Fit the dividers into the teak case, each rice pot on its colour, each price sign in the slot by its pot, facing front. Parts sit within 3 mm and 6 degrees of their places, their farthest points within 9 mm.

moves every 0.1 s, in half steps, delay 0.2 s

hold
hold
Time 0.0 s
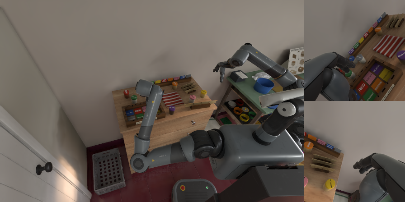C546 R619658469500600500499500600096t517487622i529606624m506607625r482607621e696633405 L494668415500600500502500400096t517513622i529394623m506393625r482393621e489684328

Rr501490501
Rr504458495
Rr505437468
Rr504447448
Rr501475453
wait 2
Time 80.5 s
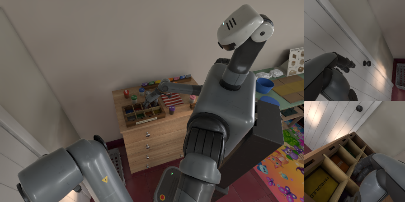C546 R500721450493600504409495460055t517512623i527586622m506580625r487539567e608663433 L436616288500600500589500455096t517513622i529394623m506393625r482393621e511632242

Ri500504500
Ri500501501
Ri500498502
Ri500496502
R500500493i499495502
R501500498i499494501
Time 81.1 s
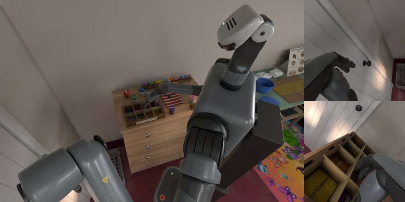C546 R500721450493600504408495460068t517507623i528597623m506586624r487540567e608663433 L436616287500600500589500455096t517513622i529394623m506393625r482393621e511632242

R502494501i499494501
R503484500i499493501
R500470500i499494501
R496456502500502500500
R484454516500508500500 L500500500
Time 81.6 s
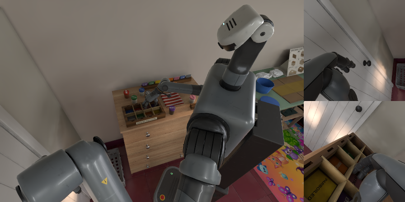C546 R500719450493600504409495460064t517507623i527588625m506586624r487540567e608663433 L436616287500600500590500455096t517513622i529394623m506393625r482393621e511632242

R465458529500518497500i500501499 L499500502
R445470542498528496500
R431480551497534498500e430516501 L497500500
R426488555498536499500e422516498
R427490556500538497500
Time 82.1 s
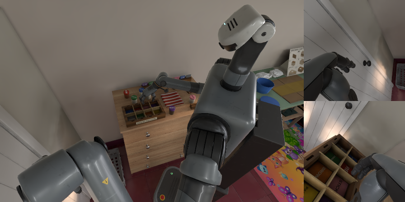C546 R495709454494600504405496469062t517507623i527585625m506586624r487540567e602664436 L436616287500600500589500455096t517513622i529394623m506393625r482393621e511632242

R427492556498540496500
R427494556498540499500 L503500500
R426494558498538499500
R426494558498538499500
R427496556498538499500
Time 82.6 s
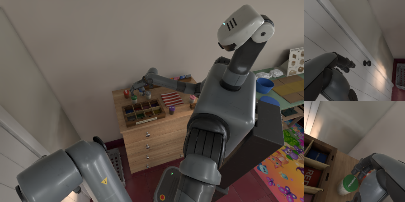C546 R474706470499600502400498507063t517507623i527586624m506586624r487540567e581665436 L436616287500600500589500455096t517513622i529394623m506393625r482393621e511632242

R431500551498536499500
R440504546499530502500
R453510538500524500500
R470516525500518500500
R485518514
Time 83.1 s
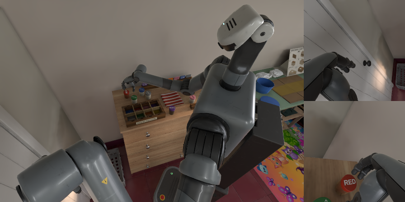C546 R455706484500600500408500539063t517507623i527586624m506586624r487540567e558660438 L436616287500600500589500455096t517513622i529394623m506393625r482393621e511632242

R496516505
R500506500502500501500
hold
hold
hold
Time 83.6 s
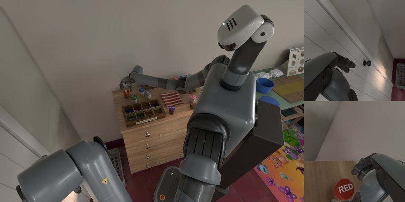C546 R451709488500600499411501546063t517507623i527586624m506586624r487540567e552657437 L436616287500600500589500455096t517513622i529394623m506393625r482393621e511632242

R494510498
R487520493
R489528495
R497528498
R500524500
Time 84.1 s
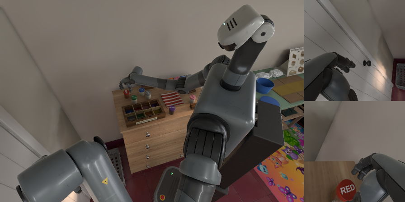C546 R450711487500600500411500546063t517507623i527586624m506586624r487540567e551656437 L436616287500600500589500455096t517513622i529394623m506393625r482393621e511632242

R500516500
R501508498
hold
hold
hold
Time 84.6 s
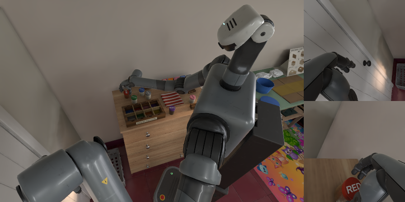C546 R449717487500600500411500546063t517507623i527586624m506586624r487540567e549656436 L436616287500600500589500455096t517513622i529394623m506393625r482393621e511632242

R500502500t500506500i499494500m500495500
R500504500
Rm500495500
Rt500505500i500495500m500495500
Rt500504500i500495500m500495500
Rt500504500i500495500m500495500
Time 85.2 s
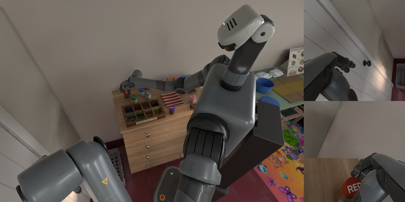C546 R449717487500600500411500546053t517512623i527581624m506582625r487540567e549656436 L436616287500600500589500455096t517513622i529394623m506393625r482393621e511632242

Rt500504500i500495500m500495500
Rt500504500i500496500m500495500
Rt500501500i500501500m500499500
Rt500506499i500499500m500498499r500501499
R502498501t501511499i500496500m500496499r500500497
R502490501t501513498i500494499m500494498
R500476500r500500497
R501456498500498500500t501513498i499492499m500492498r500500497
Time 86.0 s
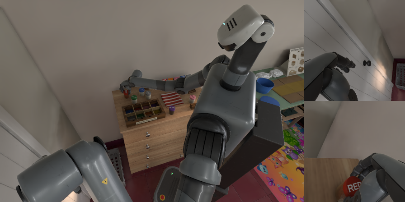C546 R449717487500600500411500546043t517517623i526575625m506576625r487540566e549656436 L436616287500600500589500455096t517513622i529394623m506393625r482393621e511632242

R504436495500494500500r500500497
R509422487500486500500r500500497
R515418479500478500500
R520432472500470500500r500501497
R522450466500464500500
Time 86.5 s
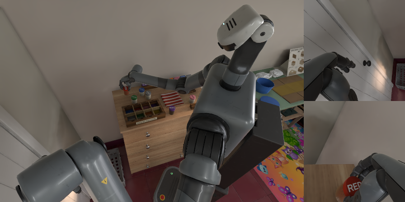C546 R450704486500600500409500541041t517517623i526574625m506575624r487540561e553657438 L436616287500600500589500455096t517513622i529394623m506393625r482393621e511632242

R523470465498462499500
R523482465498462499500r500501498
R521494464498462499500
R521498464500460500500
R523502465500460500500
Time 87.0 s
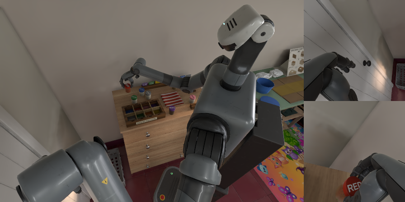C546 R456692477500600500401500511041t517517623i526574625m506575624r487541558e560658441 L436616287500600500589500455096t517513622i529394623m506393625r482393621e511632242

R523504465498462499500
R523506465497464500500
R523504465499462502500
R523504465500462500500
R523504465498462499500
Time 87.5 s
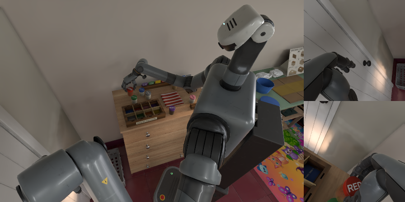C546 R462693467500600500403500476041t517517623i526574625m506575624r487542557e566658444 L436616287500600500589500455096t517513622i529394623m506393625r482393621e511632242

R523506465498462499500
R522504466500462500500
R523504465500462500500
R523506465500464500500
R523508465498464499500
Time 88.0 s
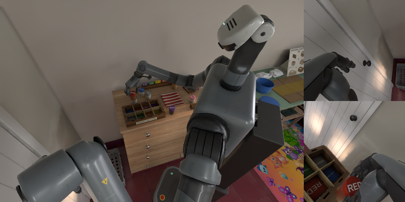C546 R468694458500600500418500443041t517517623i526574625m506575624r487542557e568658445 L436616287500600500589500455096t517513622i529394623m506393625r482393621e511632242

R521508464498462499500
R519510467500464500500
R518512471500468500500
R516514474500474500500
R514516481500480500500
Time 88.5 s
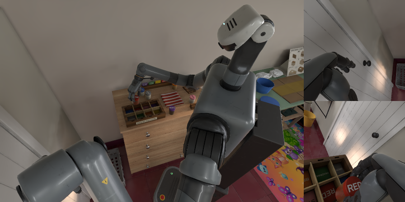C546 R473696448500600500442500419041t517517623i526574625m506575624r487542557e569657446 L436616287500600500589500455096t517513622i529394623m506393625r482393621e511632242

R509518487498488499500
R504518495498494499500
hold
R500502500
hold
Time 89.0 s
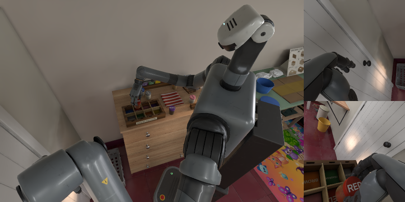C546 R476701444500600500456500410041t517517623i526574625m506575624r487542557e569658446 L436616287500600500589500455096t517513622i529394623m506393625r482393621e511632242

hold
R500506503500500497500
R502514504499500494500
R500528503499500494500
R499538502
R500538500
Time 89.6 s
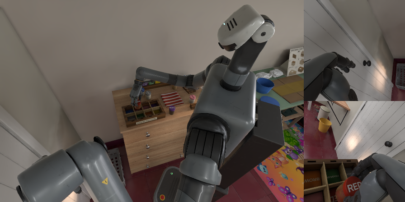C546 R477703444502600499456500410041t517517623i526574625m506575624r487542557e568657446 L436616287500600500589500455096t517513622i529394623m506393625r482393621e511632242

R501530498
R501522498
R500516500
R499510502
hold
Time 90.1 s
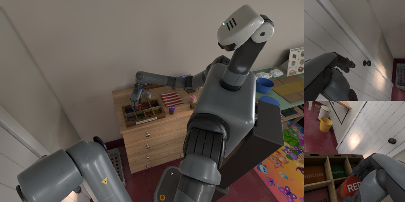C546 R477712444504600499456501410041t517517623i526574625m506575624r487542557e567658445 L436616287500600500589500455096t517513622i529394623m506393625r482393621e511632242

R500500500
hold
hold
Rt500507499i500496499m500497499
R500500500t500501500i500499500m500499500
Rt500499500i500501500m500501500
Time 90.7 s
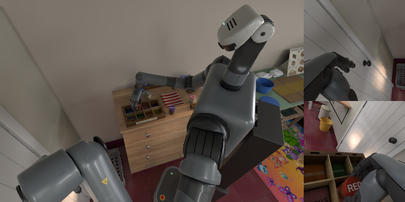C546 R477713445503600499456501410041t517517623i526574625m506575624r487542557e566658444 L436616287500600500589500455096t517513622i529394623m506393625r482393621e511632242

Rt500499500i500502500m500502500
Rt500498500i500503500m500503500
Rt500498500i500503500m500503500
Rt500493500i501508500m500506500r500499504
Rt500495500m500506500r500498506
Rt500497500i500505500m500504500r500499508
Ri500501500
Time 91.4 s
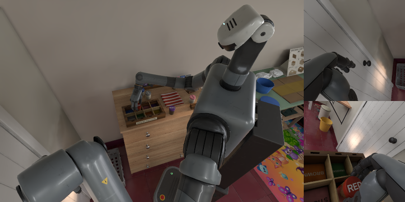C546 R476713445503600499456501410050t517513624i526579625m506579625r487542557e566658444 L436616287500600500589500455096t517513622i529394623m506393625r482393621e511632242

Rr500500504
hold
R500494500
R500486500r500500501
R502474501500502500500
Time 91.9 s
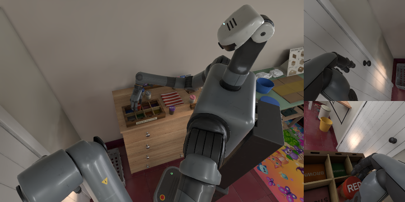C546 R476713445503600499456501410057t517510624i527584625m506583624r487540566e566658444 L436616287500600500589500455096t517513622i529394623m506393625r482393621e511632242

R502464504500504500500
R499462509500512500500
R497472515500520500500
R495482521500528500500
R493490527500534500500
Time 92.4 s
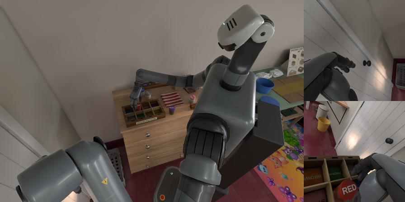C546 R476706445503600499452501412057t517510624i527584625m506583624r487540567e568658446 L436616287500600500589500455096t517513622i529394623m506393625r482393621e511632242

R492492529500536500500e515512489
R492494529502538501500e515512486
R493498527502538501500
R493500527500538503500
R493502527500538500500
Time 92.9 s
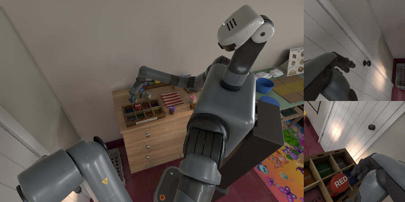C546 R474703452503600498428501431057t517510624i527584625m506583625r487540567e572660444 L436616287500600500589500455096t517513622i529394623m506393625r482393621e511632242

R492500529502538501500
R492502529502538501500
R492504529502538501500
R492504529502538501500
R493504527500538500500
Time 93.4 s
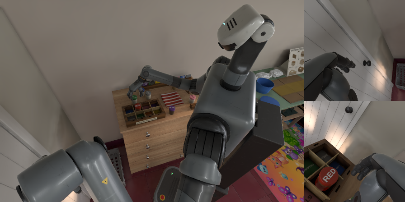C546 R472703460501600498408500461057t517510624i527584625m506583624r487540567e575662441 L436616287500600500589500455096t517513622i529394623m506393625r482393621e511632242

R493504527500538500500
R492506529502538501500
R493508527503536500500
R492510524503534500500
R494510523503530500500
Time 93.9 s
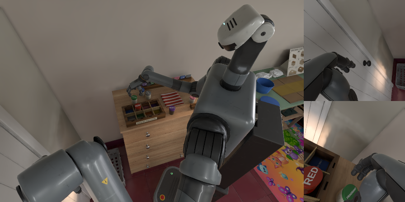C546 R470704467500600498400500495057t517510624i527584625m506583625r487540567e575664437 L436616287500600500589500455096t517513622i529394623m506393625r482393621e511632242

R494512518502524501500
R496514512500516500500
R498518506500510500500
R500512503
R502508501
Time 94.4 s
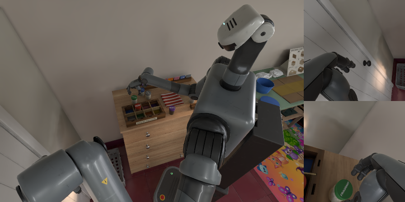C546 R468707472500600500402500519057t517510624i527584625m506583625r487540567e573666433 L436616287500600500589500455096t517513622i529394623m506393625r482393621e511632242

hold
hold
hold
R493508493t500497500i500502500m500503500
R488518486
R488526489t500498500i500502500
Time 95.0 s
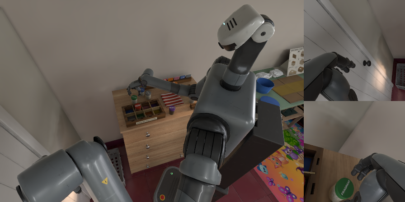C546 R468709473500600500402500522057t517510624i527584625m506583624r487540567e573666433 L436616287500600500589500455096t517513622i529394623m506393625r482393621e511632242

R495528496
R498524499
R503518500
hold
hold
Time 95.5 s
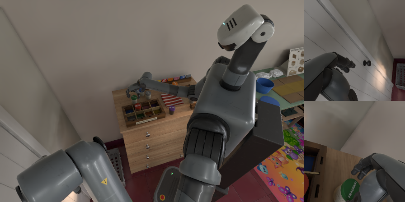C546 R466715471500600500402500522062t516508624i527586625m506586624r487540567e571667431 L436616287500600500589500455096t517513622i529394623m506393625r482393621e511632242

hold
hold
R500502500t500505500i500496500m500495500
R500504500
Rt500505500i500496500m500495500
Rt500504500i500496500m500495500
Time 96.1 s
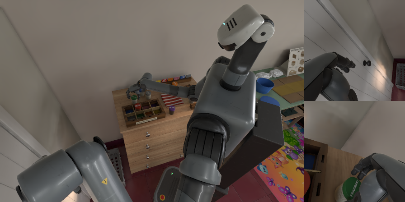C546 R467717471500600500402500522058t517510624i527584625m506584625r487540567e571667431 L436616287500600500589500455096t517513622i529394623m506393625r482393621e511632242

Rt500504500i500495500m500495500
Rt500504500i500495500m500495500
Rt500504500i500495500m500495500
Rt500504500i499495500m500495500
Rt500499500i499494500m500501500
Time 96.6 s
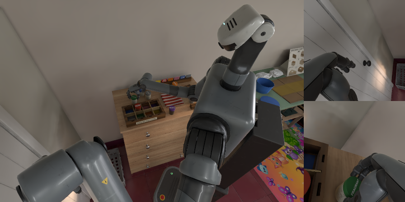C546 R467717471500600500402500522045t517515624i526577625m506576625r487540567e571667431 L436616287500600500589500455096t517513622i529394623m506393625r482393621e511632242

Rt500501500i500499500m500499500
R500498500t501506499i500498499m500497499r500500499
R500490500t501512499i500496499m500494499r500500497
R500476500t501515498i500494499m500493498
R501454498500498500500r500500497
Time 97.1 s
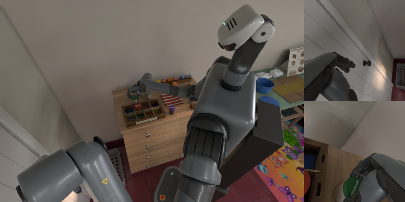C546 R467717471500600500402500522043t517516624i526574625m506575625r487540566e571667431 L436616287500600500589500455096t517513622i529394623m506393625r482393621e511632242

R502434494500494500500t501514498i499492499m500492498r500500497
R506420485500484500500r500500497
R510414475500476500500r500500497
R515428466500470500500
R515446459500464500500r500501497e509496514
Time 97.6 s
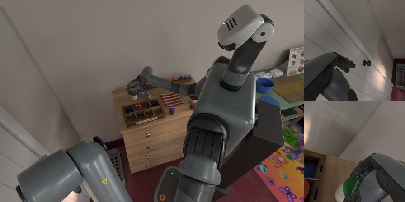C546 R467704469500600500401500516041t517517624i526573625m506574625r487540562e573666433 L436616287500600500589500455096t517513622i529394623m506393625r482393621e511632242

R514466456500460500500e507496510
R516478457500460500500
R516490457498462499500r500501498
R516496457498462499500
R516498457500462500500
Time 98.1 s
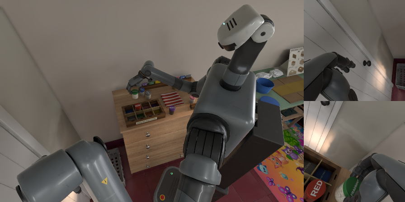C546 R471690458500600501402500481041t517517624i526573625m506574625r487541558e576664437 L436616287500600500589500455096t517513622i529394623m506393625r482393621e511632242

R516500457500462500500
R516500457498460499500
R515500459498462499500
R514500456500462500500
R514502456500462500500
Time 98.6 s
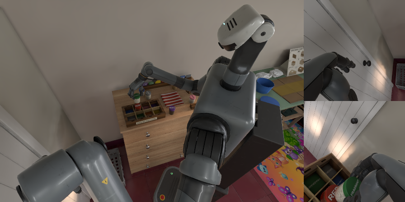C546 R476690447500600500415500447041t517517624i526573625m506574625r487542557e577663440 L436616287500600500589500455096t517513622i529394623m506393625r482393621e511632242

R516502457500462500500
R515502459498462499500
R514504461497464500500
R514508463500466500500
R512512469500472500500
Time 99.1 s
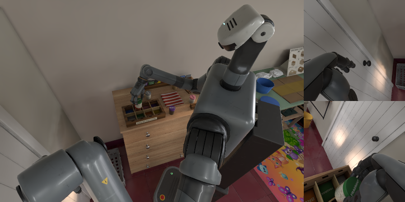C546 R479691436500600500436500423041t517517624i526573625m506574625r487542557e577662442 L436616287500600500589500455096t517513622i529394623m506393625r482393621e511632242

R508514476500478500500
R505516486500488500500
R502516494500496500500
R501512498
hold
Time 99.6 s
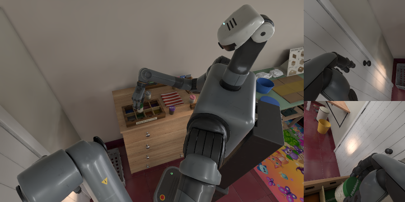C546 R482695429500600500456500410041t517517624i526573625m506574625r487542557e576661442 L436616287500600500589500455096t517513622i529394623m506393625r482393621e511632242

hold
hold
R500510500
R501522498501500498500
R501532498
R500538500e499508487
